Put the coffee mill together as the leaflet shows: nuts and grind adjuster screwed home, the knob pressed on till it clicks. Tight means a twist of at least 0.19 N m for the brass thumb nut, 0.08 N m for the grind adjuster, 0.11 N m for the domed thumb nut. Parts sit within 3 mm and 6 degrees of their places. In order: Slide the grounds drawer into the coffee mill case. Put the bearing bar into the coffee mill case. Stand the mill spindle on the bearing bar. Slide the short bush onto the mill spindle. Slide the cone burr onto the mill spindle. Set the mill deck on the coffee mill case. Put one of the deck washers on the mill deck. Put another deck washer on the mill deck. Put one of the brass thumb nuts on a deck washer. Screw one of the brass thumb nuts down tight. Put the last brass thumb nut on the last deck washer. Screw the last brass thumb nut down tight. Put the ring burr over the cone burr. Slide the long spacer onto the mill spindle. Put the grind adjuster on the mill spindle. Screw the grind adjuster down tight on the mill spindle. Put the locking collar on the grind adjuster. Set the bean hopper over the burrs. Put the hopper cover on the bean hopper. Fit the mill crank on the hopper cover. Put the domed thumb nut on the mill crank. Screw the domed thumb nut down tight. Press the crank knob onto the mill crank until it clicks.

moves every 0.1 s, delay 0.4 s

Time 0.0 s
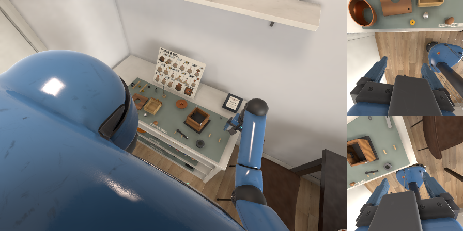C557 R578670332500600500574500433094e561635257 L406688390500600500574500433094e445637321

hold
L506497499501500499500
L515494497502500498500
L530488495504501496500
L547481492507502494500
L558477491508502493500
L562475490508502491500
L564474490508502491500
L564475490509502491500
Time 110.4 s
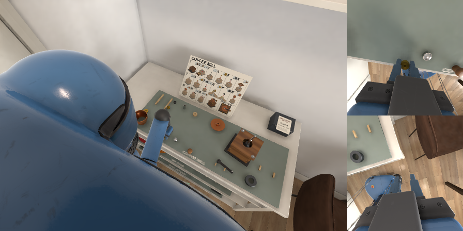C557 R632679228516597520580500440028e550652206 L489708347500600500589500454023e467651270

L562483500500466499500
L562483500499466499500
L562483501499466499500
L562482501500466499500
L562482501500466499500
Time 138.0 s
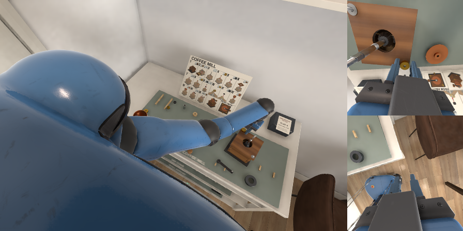C557 R632679228516597520580500440028e550652206 L600688348500600501417499556030e530620311

L500499500500446500500
L500499500500447500500
L499500500500446500500
L499500500500446500500
L500499500500446500500
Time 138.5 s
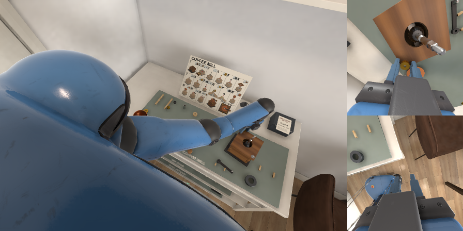C557 R632679228516597520580500440028e550652206 L600688348499600500410500456030e531619311

L500499499500446500500
L500500499500447500500
L500500500500447500500
L500500500500446500500
L500500500500446500500
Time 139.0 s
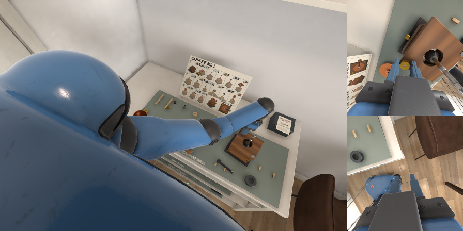C557 R632679228516597520580500440028e550652206 L600688348499600500493500400030e530619311

L500500500500446500500
L500499500500446500500
L500499500500446500500
L500500500500446500500
L500500500500447500500
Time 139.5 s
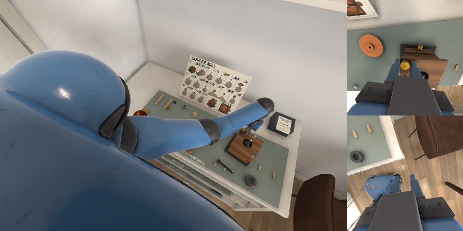C557 R632679228516597520580500440028e550652206 L600688348500600499582500443030e530620311

L500500500500447500500
L500500500500446500500
L499500500500446500500
L499499500500447500500
L500499500500450500479
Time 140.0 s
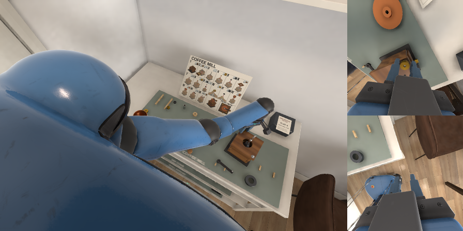C557 R632679228516597520580500440028e550652206 L600688348500600500591500542030e530620311

L500500499500469500500
L500500499501490500500
L500500500
hold
hold
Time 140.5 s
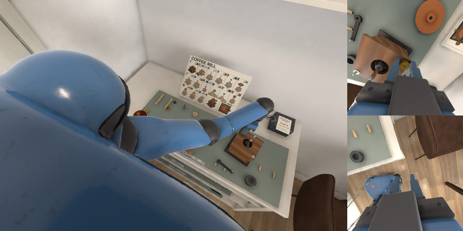C557 R632679228516597520580500440028e550652206 L600688348500600500517500599030e530620311

L500500500500504500500
L500500500500523500500
L500500500499543500500
L500500500499551500500
L500500500500552500500
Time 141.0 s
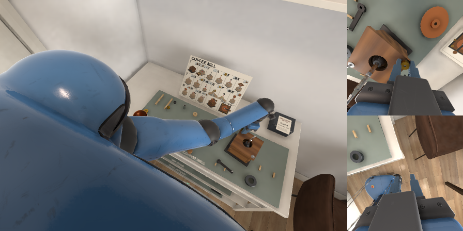C557 R632679228516597520580500440028e550652206 L600688348500600501514499599023e530620310

L500500500500552500500
L500500500500553500500
L500500500500553500500
L500500500500552500500
L500500500500552500500
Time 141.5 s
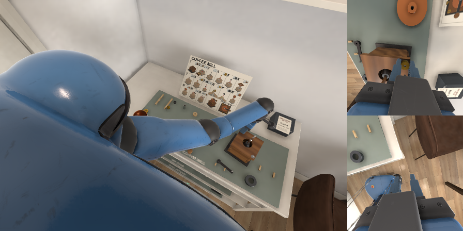C557 R632679228516597520580500440028e550652206 L600688348500600500583500555023e530620311

L500500500499553500500
L500500500499553500500
L500500500500553500500
L500500500500553500500
L500500500500553500500
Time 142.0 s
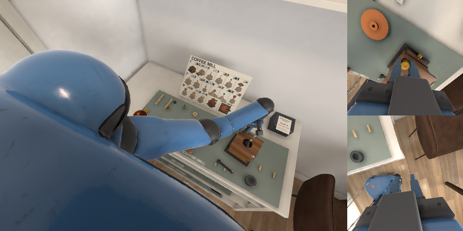C557 R632679228516597520580500440028e550652206 L600688348500600499591500458023e531619311

L500500500500552500500
L500500500500552500500
L500500500499553500500
L500500500499553500500
L500500500500547500500
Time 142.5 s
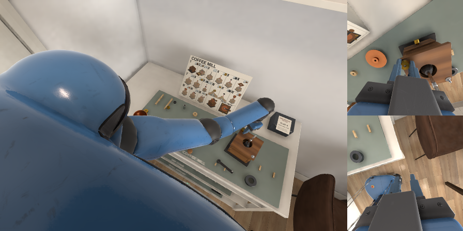C557 R632679228516597520580500440028e550652206 L600688348499600500521500402022e531619311

L500500500500541500500
L500500500500539500500
L500500500500539500500
L500500500500539500500
L500500500500538500500
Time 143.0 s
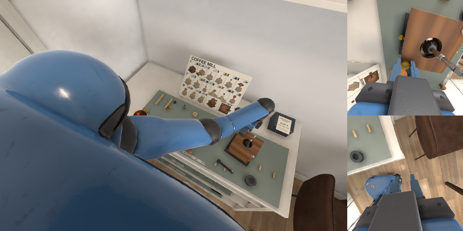C557 R632679228516597520580500440028e550652206 L600688348499600500427499432024e531619311

L500500500500538500500
L500500500500539500500
L500500500500538500500
L500500500499538500500
L500500500499538500500
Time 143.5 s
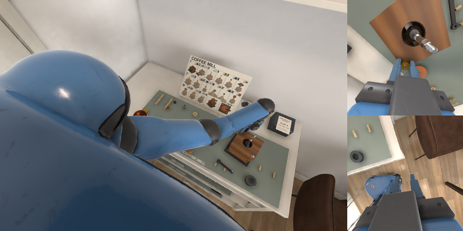C557 R632679228516597520580500440028e550652206 L600688348499600501400499498024e531620310

L500500500500535500500
L500500500500522500500
hold
hold
L500499500500501500512
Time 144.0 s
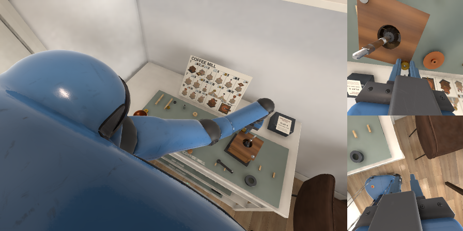C557 R632679228516597520580500440028e550652206 L600689348500600500424499565024e530620311

hold
hold
hold
hold
hold
hold
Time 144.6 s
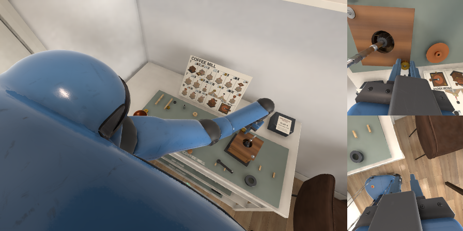C557 R632679228516597520580500440028e550652206 L600688348500600500433499574027e530620311

L500498500
L499494500500499500503
L496487501500498500500
L490482505500496500500
L478487512500489500500
L465495519500482500500
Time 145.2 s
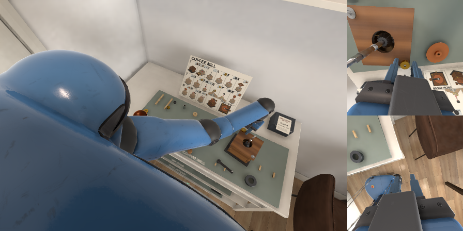C557 R632679228516597520580500440028e550652206 L600687348500600501433499574036e530620310

L453503525500478500500
L447508528500475500500
L446511529500473500500
L446513529500473501500
L446514529499474501500
